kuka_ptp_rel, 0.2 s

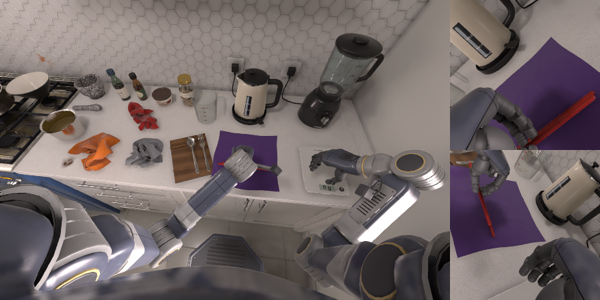R joints 31 14 7 115 38 -114 -58, 374 -295 566, 0 0 -100, 76 64 0, 45, tips 15 17 124, 21 77 125, 4 77 125, -12 78 122, -28 80 109. L joints -35 13 -11 98 -20 -81 37, 424 -42 488, 0 0 -100, -99 12 0, 3, tips 15 -36 124, 23 -55 125, 6 -53 125, -10 -43 56, -22 -42 51. Torso joints 725. Base. Head 6 57. Camera 102 5 1096, 54 5 -84, 10 -100 0

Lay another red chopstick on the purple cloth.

R: GRIP(44.5)
L: PTP_REL {A1 -0.85, A2 0.15, A3 -0.52, A4 -2.52, A5 -0.95, A6 1.56, A7 3.09}
L: GRIP(0.0)
